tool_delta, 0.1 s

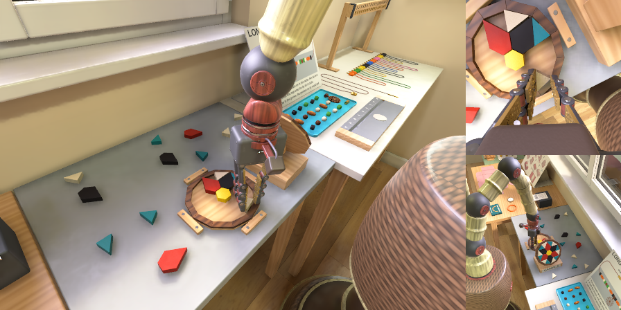R 57 406 343, 0 100 -1, 96 0 28, 25. Camera 1202, 3 64 77, 100 -5 0

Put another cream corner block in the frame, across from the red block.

R499501503500500500498
